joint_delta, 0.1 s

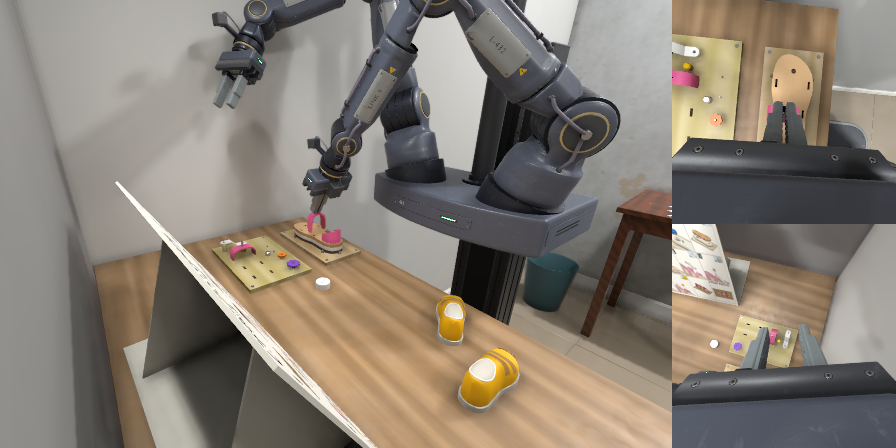R joints -19 8 -44 98 19 45 120, 499 -354 1155, 54 21 -82, 36 -93 0, 35. L joints -47 65 4 99 16 7 124, 320 -246 896, 3 -50 -86, -100 -4 -1, 3. Torso joints 585. Base. Camera 767 447 1173, -55 -75 -37, -81 59 2

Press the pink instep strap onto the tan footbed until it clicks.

L493512507513506473501497 B500500500
